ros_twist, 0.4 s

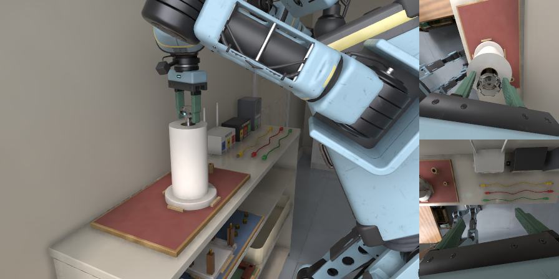R 324 -380 365, 0 0 -100, 0 -100 0, 110. L 448 51 256, 0 0 -100, 82 -57 0, 57. Base. Camera 168 808 446, 27 -91 -30, -96 -28 -1

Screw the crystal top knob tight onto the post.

right_twist: {linear: {x: 0.000, y: 0.000, z: 0.000}, angular: {x: 0.00, y: 0.00, z: 0.00}}
right_gripper: {position: 0.110}
left_twist: {linear: {x: 0.001, y: 0.000, z: -0.001}, angular: {x: 0.00, y: 0.00, z: -1.76}}
left_gripper: {position: 0.011}
cmd_vel: {linear: {x: 0.000, y: 0.000}, angular: {z: 0.000}}
